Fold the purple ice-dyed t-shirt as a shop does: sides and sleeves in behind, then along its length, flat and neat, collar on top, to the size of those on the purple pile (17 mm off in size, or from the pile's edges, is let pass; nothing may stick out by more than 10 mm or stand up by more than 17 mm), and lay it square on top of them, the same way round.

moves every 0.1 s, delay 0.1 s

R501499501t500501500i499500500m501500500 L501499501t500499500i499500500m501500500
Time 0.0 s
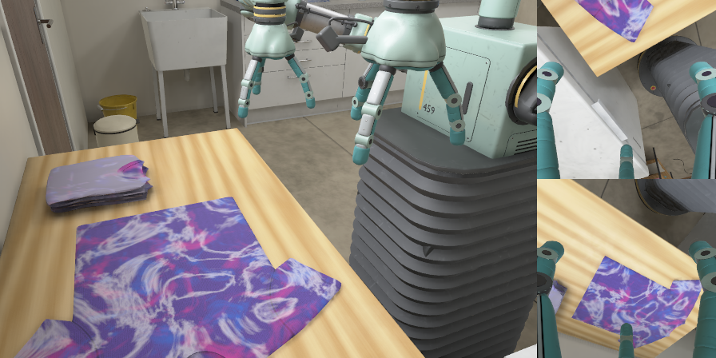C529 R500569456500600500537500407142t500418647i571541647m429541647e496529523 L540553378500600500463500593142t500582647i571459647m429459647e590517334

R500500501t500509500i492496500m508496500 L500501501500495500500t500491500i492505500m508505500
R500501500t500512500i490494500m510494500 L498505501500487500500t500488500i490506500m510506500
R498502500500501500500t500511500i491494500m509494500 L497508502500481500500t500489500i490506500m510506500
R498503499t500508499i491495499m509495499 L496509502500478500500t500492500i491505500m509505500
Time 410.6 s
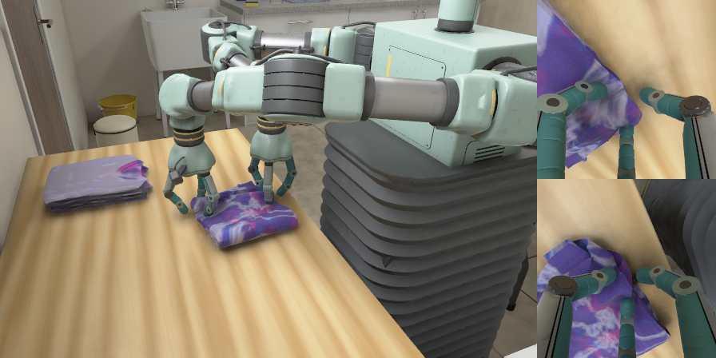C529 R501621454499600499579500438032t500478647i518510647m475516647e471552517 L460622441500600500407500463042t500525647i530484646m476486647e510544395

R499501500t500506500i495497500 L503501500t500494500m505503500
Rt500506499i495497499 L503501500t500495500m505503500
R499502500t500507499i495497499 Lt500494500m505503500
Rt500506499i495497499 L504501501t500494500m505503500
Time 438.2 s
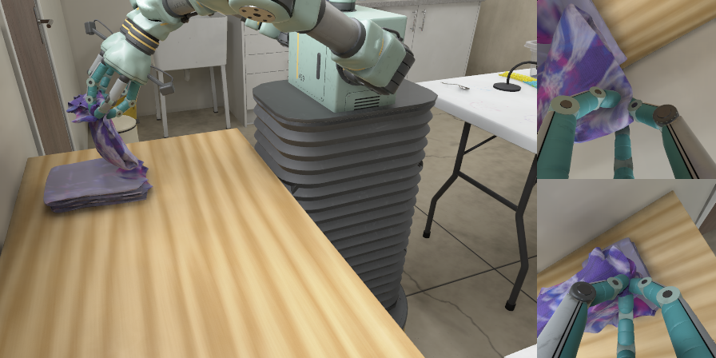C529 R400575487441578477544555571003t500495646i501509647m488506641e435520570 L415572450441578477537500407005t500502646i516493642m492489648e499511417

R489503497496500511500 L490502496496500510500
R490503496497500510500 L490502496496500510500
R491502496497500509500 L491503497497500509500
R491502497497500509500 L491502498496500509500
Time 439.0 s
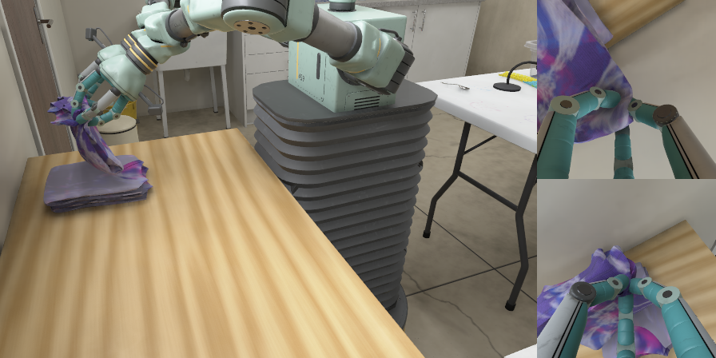C529 R392577484426561471530568566003t500495646i501509647m488506641e433525570 L407574448427561470537500407005t500502646i516493642m492489648e496516417

hold
hold
hold
hold
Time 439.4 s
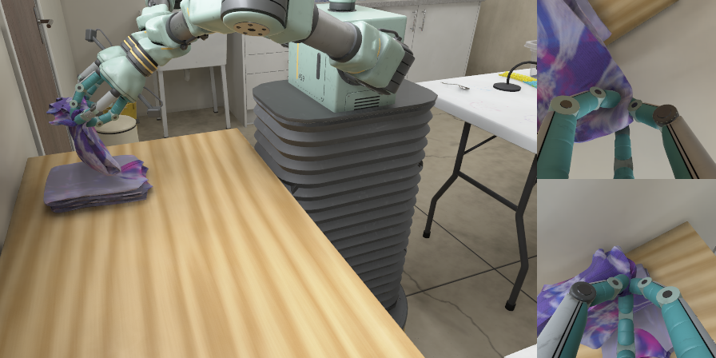C529 R392577484426560470530569566003t500495646i501509647m488506641e433526570 L406574448426560470537500407005t500502646i516493642m492489648e496516417

hold
hold
hold
hold
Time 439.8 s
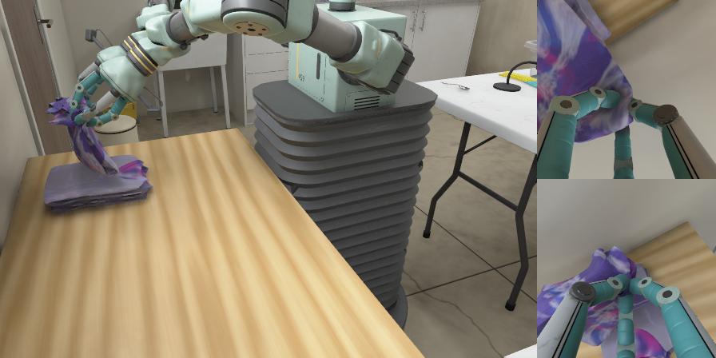C529 R392577484426560470530569566003t500495646i501509647m488506641e433526570 L406574448426560470537500407005t500502646i516493642m492489648e496516417

hold
hold
hold
hold
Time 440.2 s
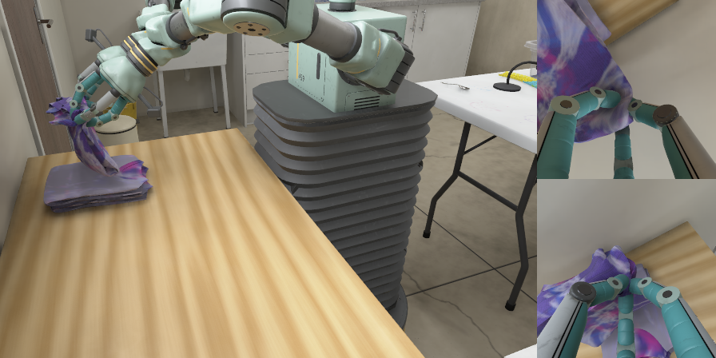C529 R392577484426560470530569566003t500495646i501509647m488506641e433526570 L406574448426560470537500407005t500502646i516493642m492489648e496516417

hold
hold
hold
hold
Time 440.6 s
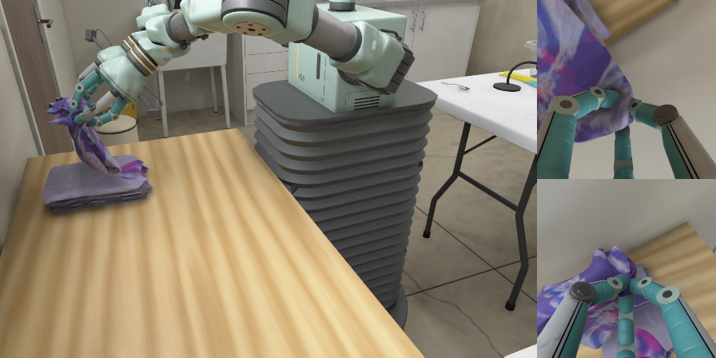C529 R392577484426560470530569566003t500495646i501509647m488506641e433526570 L406574448426560470537500407005t500502646i516493642m492489648e496516417

hold
hold
hold
hold
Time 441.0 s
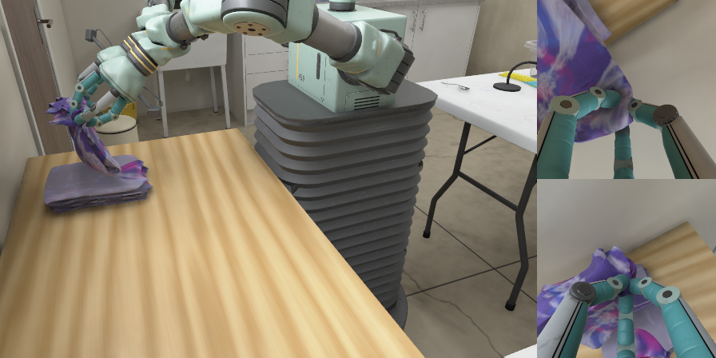C529 R392577484426560470530569566003t500495646i501509647m488506641e433526570 L406574448426560470537500407005t500502646i516493642m492489648e496516417

hold
hold
hold
hold
hold
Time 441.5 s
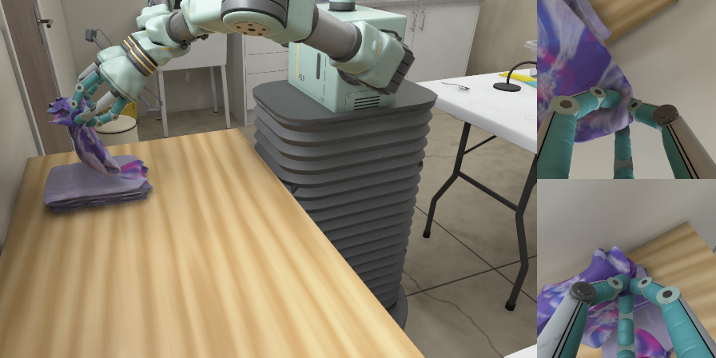C529 R392577484426560470530569566003t500495646i501509647m488506641e433526570 L406574448426560470537500407005t500502646i516493642m492489648e496516417

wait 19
R496499499499501500500 L496498498500501499500
R491499497499502499500 L490498496500502498500
R486499495499502498500 L484498493499502497500
R484499494499502498500 L482499492499501497500
R483499494499501497500 L480500492499501497500
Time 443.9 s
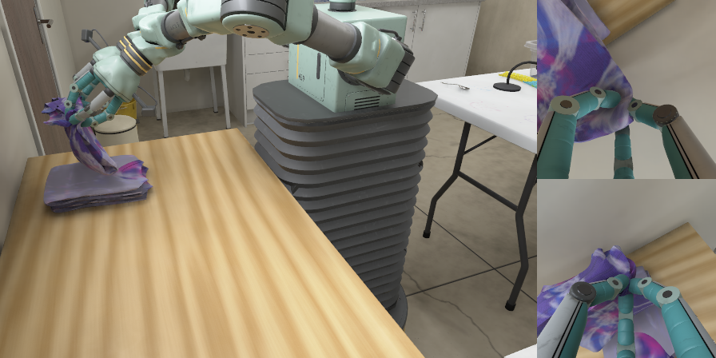C529 R389577483426561471532569565003t500495646i501509647m488506641e433527569 L403574446426561471536499407005t500502646i516493642m492489648e496517417

R483499493499501497500 L480499492499501498500
R482499493499501497500 L479499492499502498500
R481500493499502498500 L479500492499502497500
R480501493499502498500 L478501491499502497500
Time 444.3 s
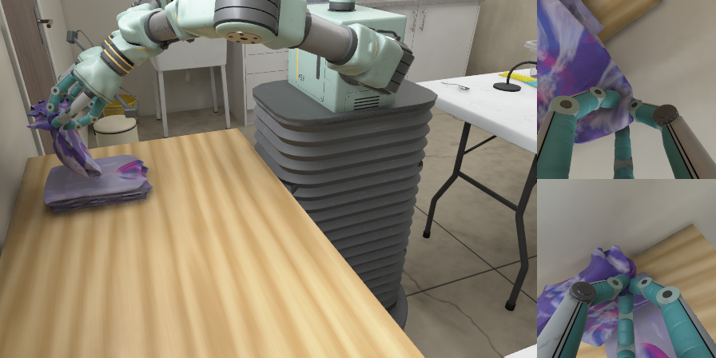C529 R383577480428564472535568564003t500495646i501509647m488506641e432529567 L396575443428564471535497406005t500502646i516493642m492489648e493520418

R481502493499502498500 L477501491499502497500
R481502493499501497500 L478502492
R482503493499501497500 L479502492499502498500
R483504494499501497500 L480503492499501498500
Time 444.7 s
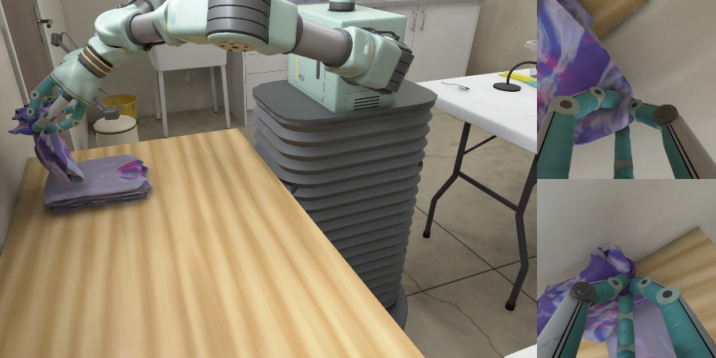C529 R375579478430566473539568562003t500495646i501509647m488506641e432532563 L387576440430566473532495405005t500502646i516493642m492489648e489523421

R484504494499502498500 L481503493499502497500
R485505495499502498500 L483504494
R487505495499501498500 L485505495500501498500
R489505496499501498500 L487505495500501498500
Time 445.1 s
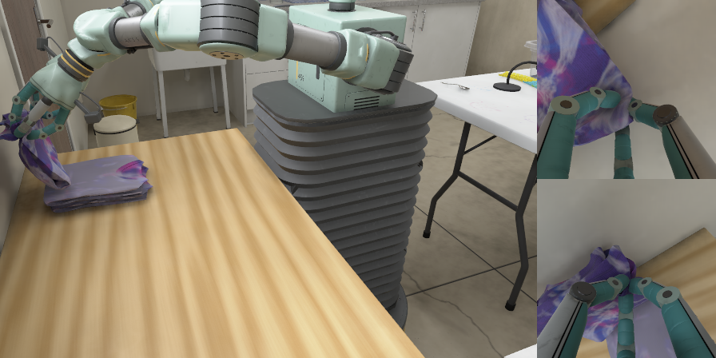C529 R369581475432568473543567561003t500495646i501509647m488506641e431535558 L380577437432568473530493405005t500502646i516493642m492489648e485527425

R491505497 L489505496
R493506497500500499500 L492505497
R495505498 L494505497500500499500
R496504499501500499500 L497505498
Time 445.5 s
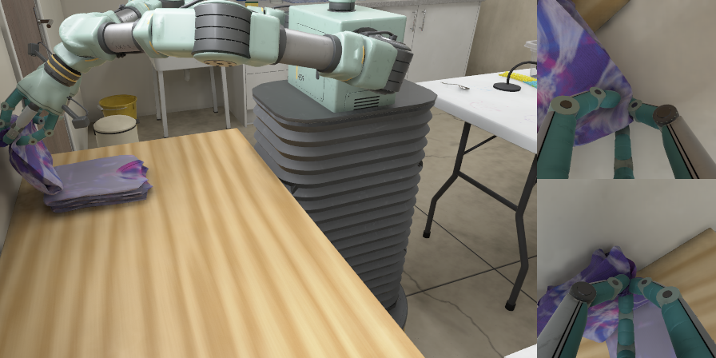C529 R365583474433569473544566560003t500495646i501509647m488506641e431538555 L376580436433570474529492405005t500502646i516493642m492489648e482531428

R497504499 L498505499
R499504500 L499504500
R500505500 L500504500
R501504501 L501503500
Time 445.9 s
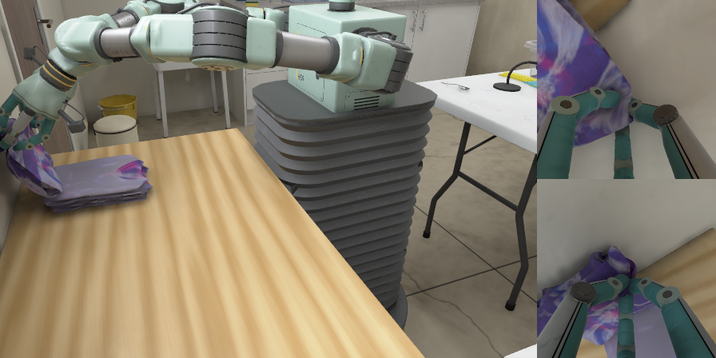C529 R364585473434570474545565561003t500495646i501509647m488506641e431539553 L374582435434571474529492405005t500502646i516493642m492489648e481533429

R501503501 L502503500
R502502500 L502503500500500499500
R502502500 L503503500
R502501500500500499500
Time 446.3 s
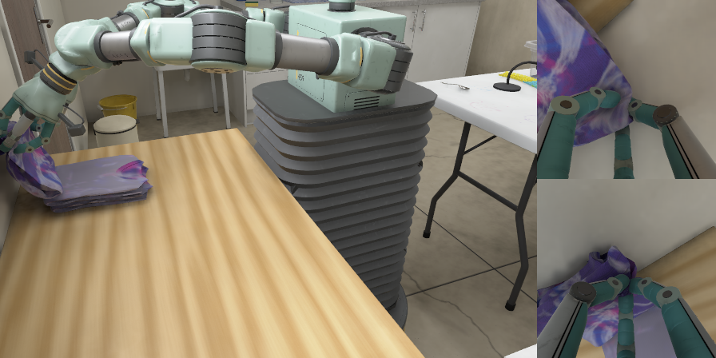C529 R363587473434570474545565561003t500495646i501509647m488506641e431540553 L374584435434571474529492405005t500502646i516493642m492489648e480534430

hold
hold
hold
hold
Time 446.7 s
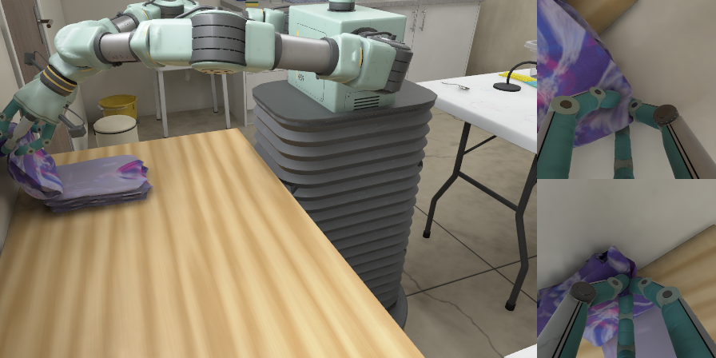C529 R364588473434571474546565561003t500495646i501509647m488506641e431541553 L374585435435571474529492405005t500502646i516493642m492489648e480535430

hold
R503498502 L504498502500500501500e499499502
R505498503 L507497503
R507498504501499501500 L510496504501499501500
R508497503 L511495504
R508497503501499500500 L511495504501499500500
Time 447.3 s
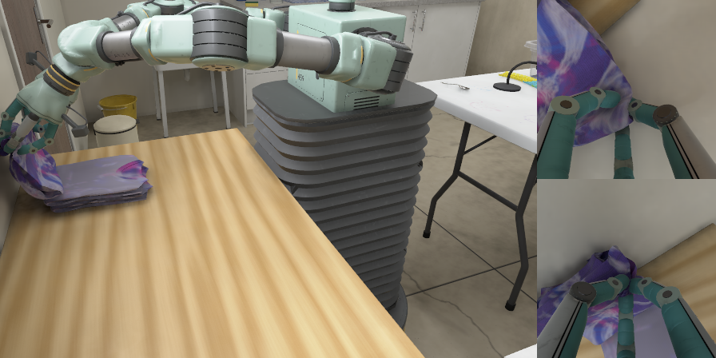C529 R365588474434571474546565561003t500495646i501509647m488506641e431540554 L375584436434571474529492405005t500502646i516493642m492489648e481533429

R508498503501499500500 L511496504
R509499504501499499500 L512496504501499500500
R509499504 L512496504501499500500
R510498504501499499500 L513496505501499500500
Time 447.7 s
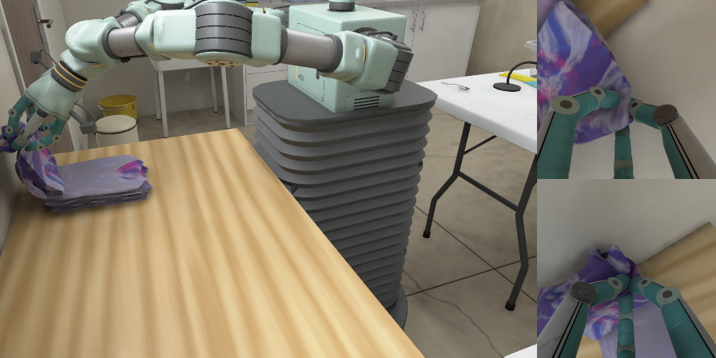C529 R367588474435571474544564563003t500495646i501509647m488506641e431539556 L379583437434571474531494405005t500502646i516493642m492489648e483530427

R510499504502499500500 L513497505501499499500
R510499504 L514497506501499499500
R510499504502499500500 L514497505501499499500
R510499504 L515498506502499500500
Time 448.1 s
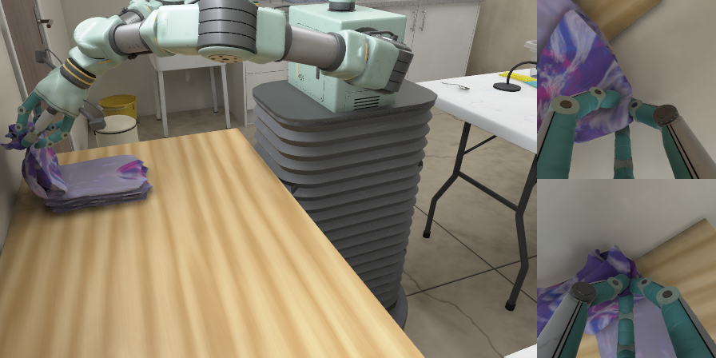C529 R370588476435572475544563564003t500495646i501509647m488506641e431538558 L383582439435572474532495405005t500502646i516493642m492489648e485528425

R511499504501498500500 L515498505
R511500504501498500500 L515499506502499500500
R511500504 L515499506501498500500
R511501504502499499500 L515500506501498499500
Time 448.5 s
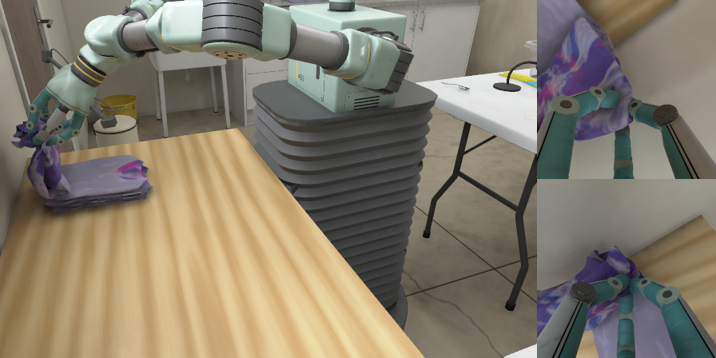C529 R373588477436572474543562566003t500495646i501509647m488506641e431537560 L388582441436572475533497406005t500502646i516493642m492489648e487526422

R511501504 L516500506501498499500
R511501504502499499500 L515500506
R511501504 L515500506502499500500
R511501504502498500500 L515501506502499500500
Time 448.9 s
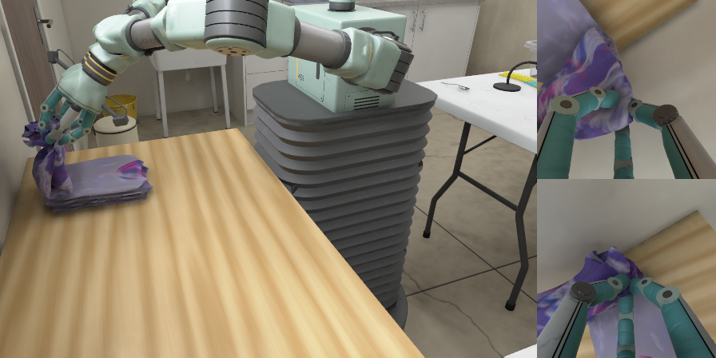C529 R377589478437573475543560568003t500495646i501509647m488506641e431536561 L393583443437573474535498406005t500502646i516493642m492489648e489525421

R510502505 L515502506
R510502504 L515503506501499499500e503497498
R510502504501499500500 L515503506501499499500
R511502504501499499500 L515503505502498500500
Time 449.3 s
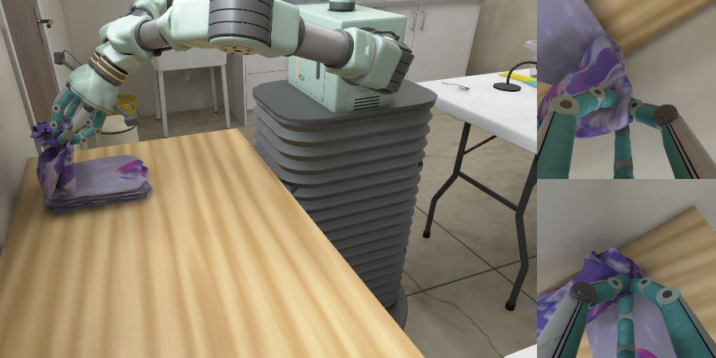C529 R380590480437574475542559569003t500495646i501509647m488506641e431536563 L397584445437574475536499407005t500502646i516493642m492489648e490524419

R510502504502498499500 L514503505
R510502504 L514504505502499500500
R510503504502499500500 L513504505501499499500
R510503504501499500500 L513505505501499499500
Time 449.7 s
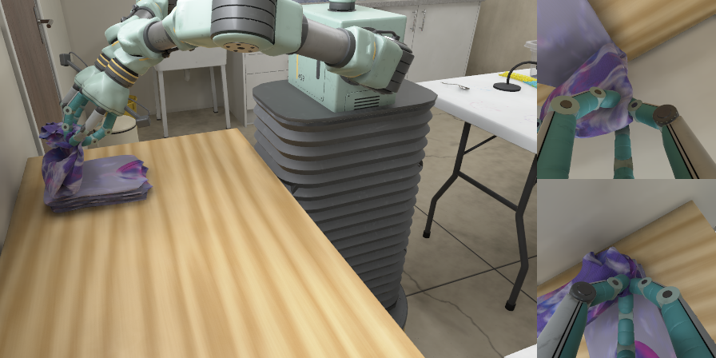C529 R383591481438575475541557571003t500495646i501509647m488506641e431535564 L402586447438574476538501407005t500502646i516493642m492489648e492523418

R509503503501499500500 L513505506501499499500
R509503503501499500500e500500500 L512505505501499500500
R509504503502499500500e500500499 L512505505501498500500
R509504503e500500500 L511505504501498500500
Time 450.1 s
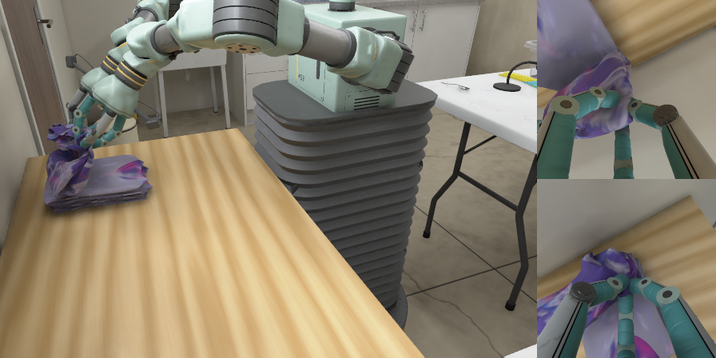C529 R386593482439575476540556572003t500495646i501509647m488506641e431535565 L406588448439575476539502408005t500502646i516493642m492489648e492523417

R508503503501499499500e500501500 L511506504
R507503503501499499500 L510506504501499500500
R507503503 L509506504501499500500
R507503503501499500500 L509505503
